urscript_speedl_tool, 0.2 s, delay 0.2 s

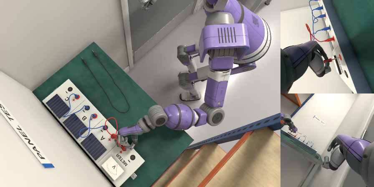R 6 1031 778, -56 57 -60, -39 -82 -42, 11, tips 18 29 106, 18 66 108, 6 44 74, -10 40 66. L -86 1034 55, -27 41 -87, 96 5 -27, 1, tips 17 -34 107, 19 -55 108, 7 -46 63, -10 -44 56. Base. Camera 1123, -1 96 29, 100 1 0

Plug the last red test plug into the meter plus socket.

speedl(in_tool([0.000, 0.000, 0.000, 0.00, 0.00, 0.00]), a=5) # right
rq_move(225) # right
set_thumb([0.000, 0.000, 0.000]) # right
set_index([0.000, 0.000, 0.000]) # right
set_middle([0.000, 0.000, 0.000]) # right
set_ring([0.000, 0.000, 0.000]) # right
speedl(in_tool([0.014, 0.001, 0.007, 0.02, -0.06, -0.05]), a=5) # left
rq_move(255) # left
set_thumb([0.000, 0.000, 0.000]) # left
set_index([0.000, 0.000, 0.000]) # left
set_middle([0.000, 0.000, 0.000]) # left
set_ring([0.000, 0.000, 0.000]) # left
set_base([0.000, 0.000, 0.00])
